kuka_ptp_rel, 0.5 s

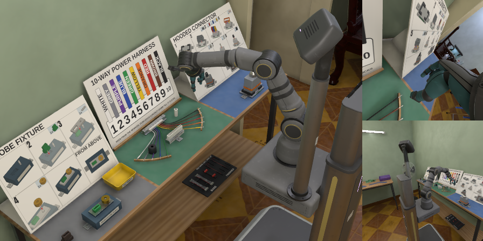R joints -13 24 5 82 -39 83 106, 514 22 122, -1 0 -100, 15 -99 0, 29, tips 12 11 104, 13 67 105, 6 37 62. Torso joints 416. Base. Camera -548 1381 1372, 50 -58 -64, -77 -63 -2

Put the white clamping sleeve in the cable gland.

PTP_REL {A1 -6.04, A2 11.77, A3 1.94, A4 -8.64, A5 -3.11, A6 -3.74, A7 -0.12}
GRIP(29.2)
